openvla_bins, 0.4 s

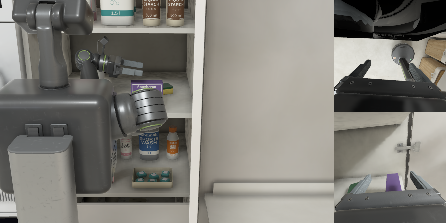R -104 -161 1557, 98 15 11, 5 34 -94, 110. L -610 9 1343, -1 94 35, 100 0 1, 110. Camera 1788, 1 -94 -35

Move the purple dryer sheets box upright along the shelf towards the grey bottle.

138 158 137 129 125 135 167 128 128 128 128 128 128 255
